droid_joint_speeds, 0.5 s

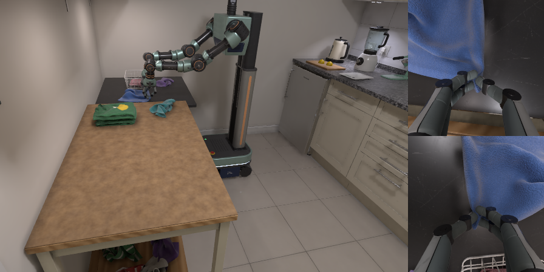R joints 46 -12 42 1 -82 7, 656 -80 -2, 10 17 -98, 99 2 10, 0, tips 0 -5 145, 12 7 147, -12 10 144. L joints 44 -11 46 1 -83 6, 650 85 -3, 9 -18 -98, -100 1 -10, 0, tips 0 8 144, 12 -5 147, -12 -9 146. Torso joints 691. Base. Camera 688 1755 632, -23 -83 -50, -97 24 5

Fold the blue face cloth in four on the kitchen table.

[0.07, -0.01, 0.31, -0.01, -0.36, -0.02, 1.00, 0.000, 0.000, 0.000, 0.000, 0.000, 0.000, 0.000, 0.000, 0.000, 0.14, -0.01, 0.19, -0.02, -0.31, 0.02, 1.00, 0.000, 0.027, 0.019, 0.000, -0.023, 0.013, 0.000, -0.022, 0.012, 0.000, 0.000, 0.000, 0.000]
